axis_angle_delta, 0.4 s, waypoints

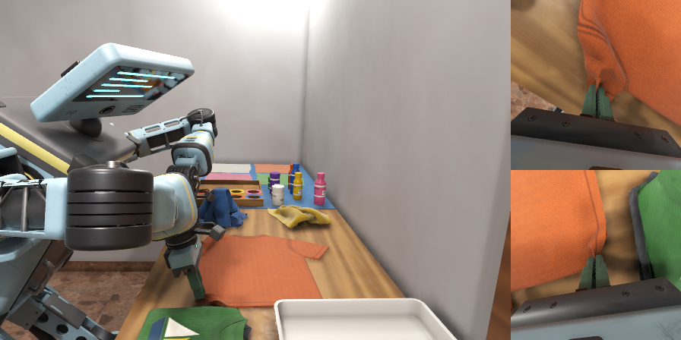R 423 -131 21, 26 0 -96, -1 -100 0, 3. L 360 107 18, 5 2 -100, 44 -90 0, 4. Base. Camera 518 -820 455, 3 98 -22, 100 -3 2

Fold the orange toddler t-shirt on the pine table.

right position: 0.0 0.0 -0.2; rotation: -0.99 -0.13 0.00 0.5; gripper: 1.8
left position: 0.0 0.0 -0.3; rotation: 0.19 -0.06 0.98 0.6; gripper: 1.9
base: 0.0 0.0 0.0
